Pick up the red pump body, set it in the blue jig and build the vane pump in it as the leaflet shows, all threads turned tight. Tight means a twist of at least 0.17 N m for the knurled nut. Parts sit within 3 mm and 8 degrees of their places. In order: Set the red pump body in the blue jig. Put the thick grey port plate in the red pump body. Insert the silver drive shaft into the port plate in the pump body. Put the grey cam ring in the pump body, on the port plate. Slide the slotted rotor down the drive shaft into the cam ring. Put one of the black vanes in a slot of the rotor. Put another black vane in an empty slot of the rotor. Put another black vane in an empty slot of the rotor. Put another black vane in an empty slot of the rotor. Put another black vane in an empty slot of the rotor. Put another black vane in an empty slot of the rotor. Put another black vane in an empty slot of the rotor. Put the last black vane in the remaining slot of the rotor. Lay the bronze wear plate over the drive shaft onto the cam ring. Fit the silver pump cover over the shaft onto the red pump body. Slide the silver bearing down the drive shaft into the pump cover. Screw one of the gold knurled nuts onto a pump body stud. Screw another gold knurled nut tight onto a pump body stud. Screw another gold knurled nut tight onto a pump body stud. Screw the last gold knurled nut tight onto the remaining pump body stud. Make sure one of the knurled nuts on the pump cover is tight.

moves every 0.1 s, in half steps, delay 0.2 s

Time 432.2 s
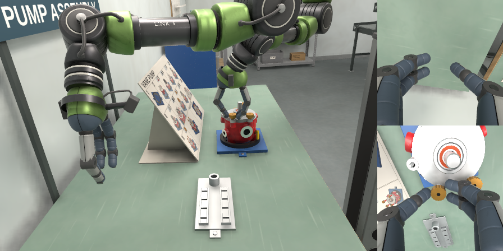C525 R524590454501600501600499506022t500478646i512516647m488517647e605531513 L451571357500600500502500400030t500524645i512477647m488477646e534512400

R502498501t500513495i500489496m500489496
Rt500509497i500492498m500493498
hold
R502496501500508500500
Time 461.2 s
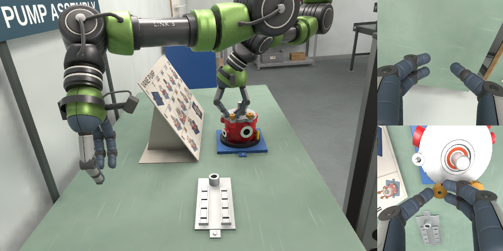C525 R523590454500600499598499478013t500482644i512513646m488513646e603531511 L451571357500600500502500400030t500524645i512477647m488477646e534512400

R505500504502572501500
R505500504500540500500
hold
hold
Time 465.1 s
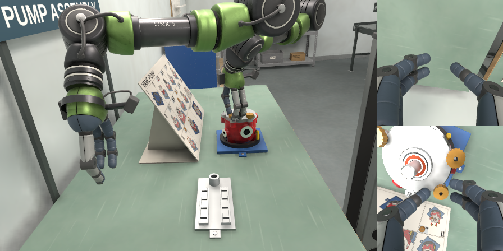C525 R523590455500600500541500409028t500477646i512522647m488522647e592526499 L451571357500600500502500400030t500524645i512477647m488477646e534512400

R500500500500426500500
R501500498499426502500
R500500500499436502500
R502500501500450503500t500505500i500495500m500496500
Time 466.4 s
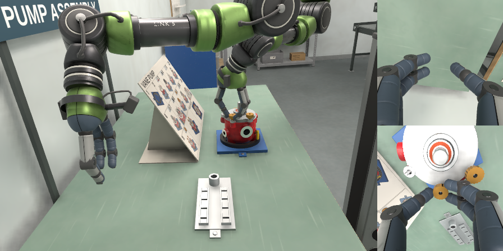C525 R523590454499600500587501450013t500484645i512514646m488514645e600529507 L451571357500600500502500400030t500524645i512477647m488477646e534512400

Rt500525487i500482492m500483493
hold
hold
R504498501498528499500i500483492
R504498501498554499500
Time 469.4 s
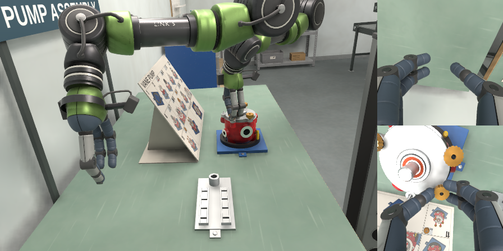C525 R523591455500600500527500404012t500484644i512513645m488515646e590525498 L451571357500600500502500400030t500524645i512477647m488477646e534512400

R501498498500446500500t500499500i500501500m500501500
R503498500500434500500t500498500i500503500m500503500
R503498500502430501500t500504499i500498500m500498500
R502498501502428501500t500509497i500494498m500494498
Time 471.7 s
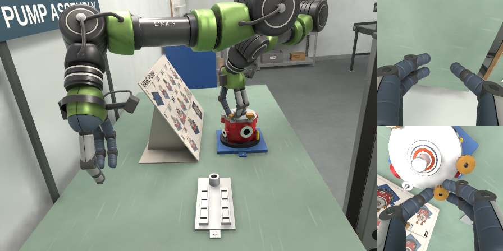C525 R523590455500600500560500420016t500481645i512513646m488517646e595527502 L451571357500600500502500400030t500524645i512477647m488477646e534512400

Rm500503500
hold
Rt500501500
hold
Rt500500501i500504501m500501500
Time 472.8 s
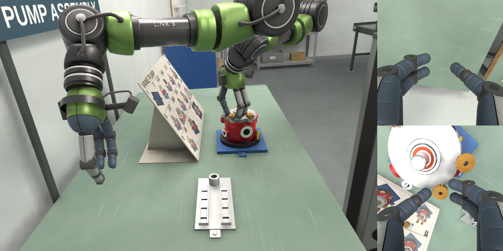C525 R523590454500600500559500420027t500478645i512521646m488522646e595527501 L451571357500600500502500400030t500524645i512477647m488477646e534512400

R499454513489526501500i500501500
R496450523479550503500
R494456537469572505500
R491468550464586505500
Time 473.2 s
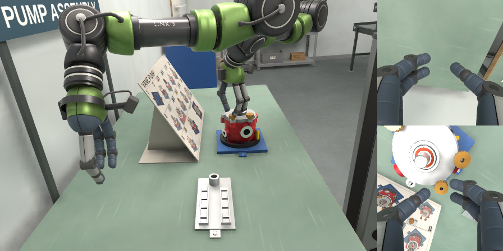C525 R522583456498600492544494410029t500476645i512523646m488523646e595528503 L451571357500600500502500400030t500524645i512477647m488477646e534512400

R490482563464590505500
R491496572465592507500
R496508578466594505500
R502518584469594505500
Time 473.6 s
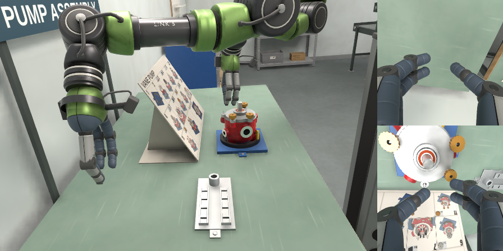C525 R520581464488597477501477403029t500476645i512523646m488523646e598530510 L451571357500600500502500400030t500524645i512477647m488477646e534512400

R507526586472596502500
R512532587476596500500
R514538584477598496500
R517540584480598493500
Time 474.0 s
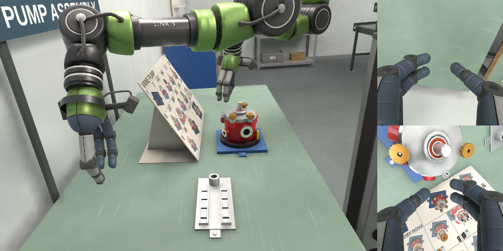C525 R520585480470591472446460426029t500476645i512523646m488523646e605532518 L451571357500600500502500400030t500524645i512477647m488477646e534512400

R521542582484598488500
R524542582486596485500
R525540580487596481500
R527538579487596478500
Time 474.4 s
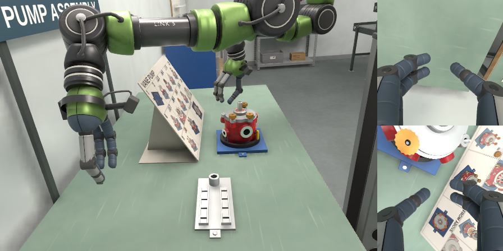C525 R523591492463591481416459464029t500476645i512523646m488523646e611532522 L451571357500600500502500400030t500524645i512477647m488477646e534512400

R528534577488596477500
R530532579488596474500
R531530577488596474500
R532528579488596474500
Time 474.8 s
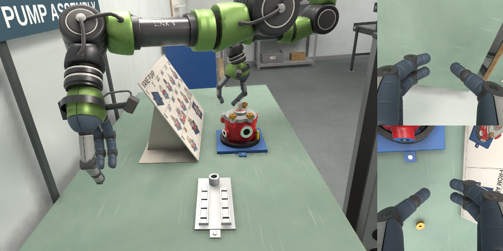C525 R527598505469595494406470518029t500476645i512523646m488523646e613532523 L451571357500600500502500400030t500524645i512477647m488477646e534512400

R532526579488596474500
R532524579488594474500
R531522577488594474500
R532522576490594475500
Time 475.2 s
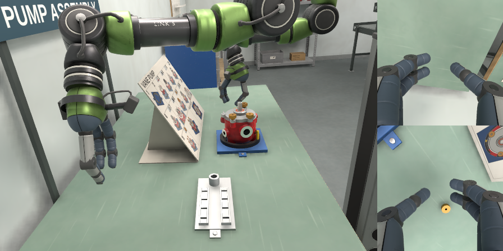C525 R533603520485599502432488572029t500476645i512523646m488523646e614532524 L451571357500600500502500400030t500524645i512477647m488477646e534512400

R529518570491586479500
R525516559493572483500
R519510543495552488500
hold
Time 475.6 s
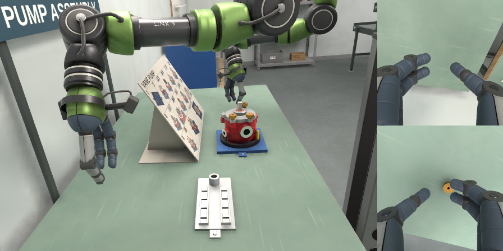C525 R537606530497600501468498595029t500476645i512523646m488523646e615532524 L451571357500600500502500400030t500524645i512477647m488477646e534512400

hold
hold
hold
hold
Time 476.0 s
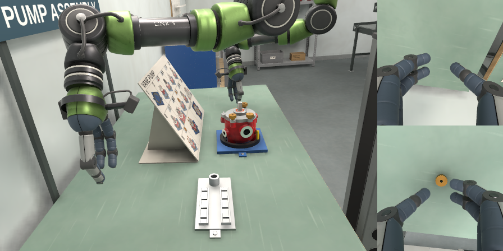C525 R538607533500600500480500598029t500476645i512523646m488523646e615532524 L451571357500600500502500400030t500524645i512477647m488477646e534512400

hold
hold
R502500501
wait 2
R502514501500502500500
R500530503500504500500
R500544503500506500500
R500548503
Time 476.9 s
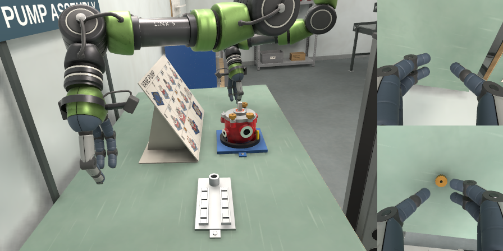C525 R538608533500600500481500598029t500476645i512523646m488523646e614532524 L451571357500600500502500400030t500524645i512477647m488477646e534512400

R502544501500504503500
R502534501
R503520500
hold
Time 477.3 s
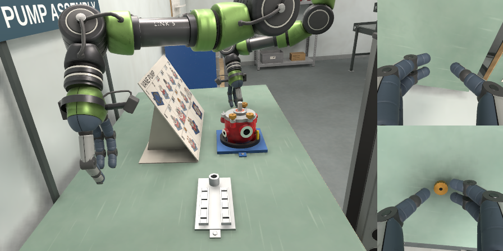C525 R537616533500600500483500599029t500476645i512523646m488523646e612532525 L451571357500600500502500400030t500524645i512477647m488477646e534512400

R503502500500500500500
Rt500503500i500496500m500497500
Rt500504500m500496500
Ri500495500
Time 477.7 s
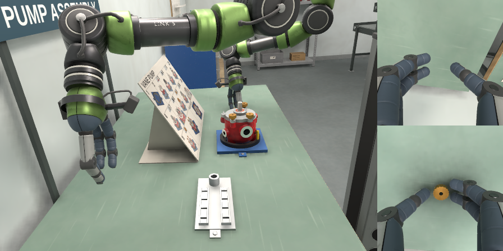C525 R537617533500600500484500599029t500476645i512523646m488522646e612532525 L451571357500600500502500400030t500524645i512477647m488477646e534512400

Rt500504500i500495500m500496500
Rt500504500i500495500m500496500
Rt500504500i500495500m500496500
Rt500501500i500495500m500496500
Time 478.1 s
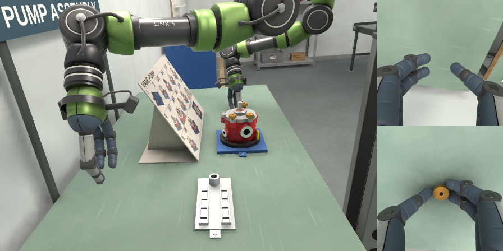C525 R537617533500600500484500599019t500481645i512517646m488518646e612532525 L451571357500600500502500400030t500524645i512477647m488477646e534512400

Ri500499500m500501500
Rt500505498i500496498m500497499
Rt500511496i500493497m500494498
R502498501t500513495i500491496m500491497
R502492501
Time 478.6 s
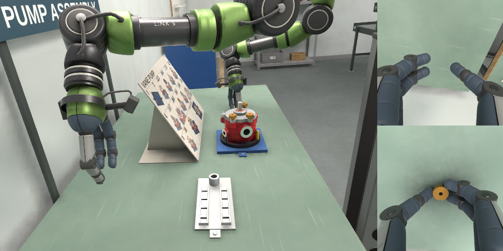C525 R537617533500600500484500599015t500483645i512515647m488516646e612532525 L451571357500600500502500400030t500524645i512477647m488477646e534512400

R502486501i500490496m500491497
R502484501
R504484501
R504488501
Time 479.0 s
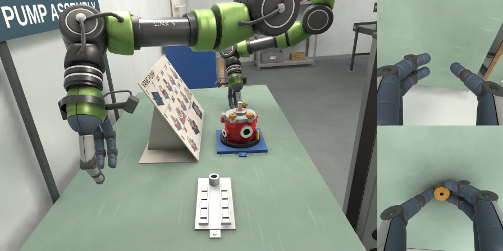C525 R537616533500600500484500599013t500484644i512515646m488515646e613532525 L451571357500600500502500400030t500524645i512477647m488477646e534512400

hold
hold
R502498501
hold
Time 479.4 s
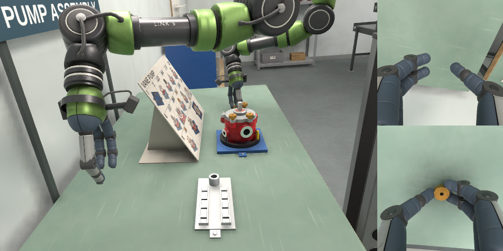C525 R537614533500600500484500599013t500484644i512514646m488515646e613532525 L451571357500600500502500400030t500524645i512477647m488477646e534512400

hold
R494488482500494500500
R486474458500488500500
R475456425500478500500
R466442402497472500500
R458430381497466500500
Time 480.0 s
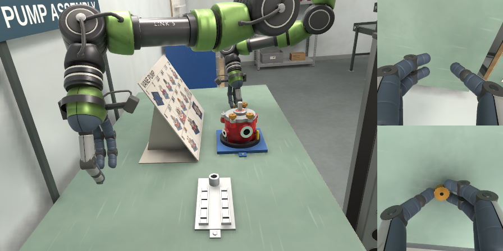C525 R536612529500600500480500598013t500484644i512514646m488515646e613532524 L451571357500600500502500400030t500524645i512477647m488477646e534512400

R454424370497462500500
R454420364499460502500
R456422361497458503500
R459424358496456502500
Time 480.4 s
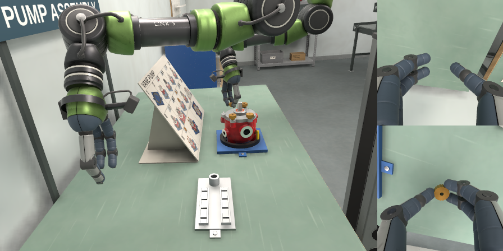C525 R529601510500600500461500592013t500484644i512514646m488515646e607532523 L451571357500600500502500400030t500524645i512477647m488477646e534512400

R460428357496456502500
R466436359497454500500
R472446367500456500500
R483460392501460498500
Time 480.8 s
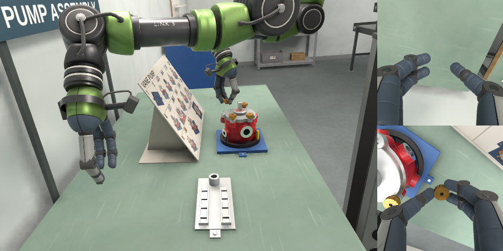C525 R522589486499600499439500579013t500484644i512514646m488515646e595530518 L451571357500600500502500400030t500524645i512477647m488477646e534512400

R489472419501468498500
R497484452
hold
hold
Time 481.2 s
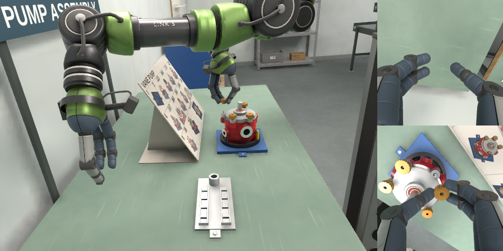C525 R518582468499600500423500564013t500484644i512514646m488515646e585526511 L451571357500600500502500400030t500524645i512477647m488477646e534512400

hold
hold
hold
R500512500
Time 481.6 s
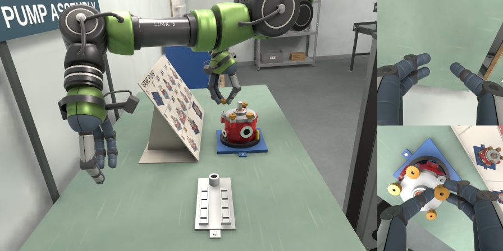C525 R518582466500600500422500563013t500484644i512514646m488515646e585526510 L451571357500600500502500400030t500524645i512477647m488477646e534512400

R499526502
R499532502
R499528502
R500520503
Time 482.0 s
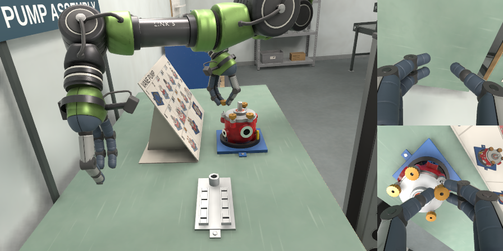C525 R518585466500600500422500563013t500484644i512514646m488515646e585526510 L451571357500600500502500400030t500524645i512477647m488477646e534512400

R502516501
R503514503
R503512503
R503508503t500510497i500489496m500490496
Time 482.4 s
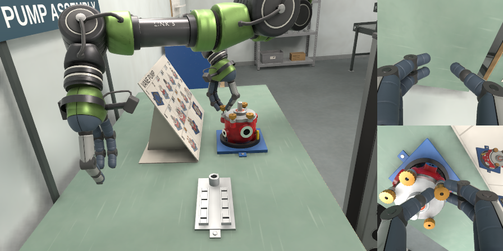C525 R517588466500600500422500563013t500484644i512514646m488515646e584526510 L451571357500600500502500400030t500524645i512477647m488477646e534512400

hold
hold
hold
R503498500t500509497i500492497m500493498
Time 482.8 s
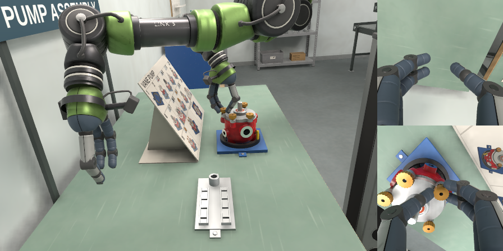C525 R518590466500600500422500563014t500483645i512514646m488515646e584526510 L451571357500600500502500400030t500524645i512477647m488477646e534512400

R503496500t500508497i500494497m500494498
Rt500507498i500494498m500495499
R504496501500498500500t500506498i500495498
Rm500495498
hold
R502498501t500505498
Ri500495498m500496498
hold
Rt500506498i500494498m500495498
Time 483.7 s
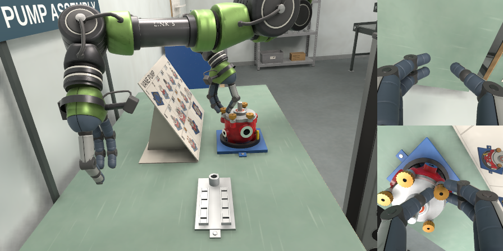C525 R518590466500600500422500562014t500483645i512514646m488515646e584526510 L451571357500600500502500400030t500524645i512477647m488477646e534512400

R502498501500526500500t500508497i500493498m500493498
R502498501500570500500t500509497i500492497
R502498501500610500500
R503496500499634502500i500494498
R503496500499642502500t500508497m500494498
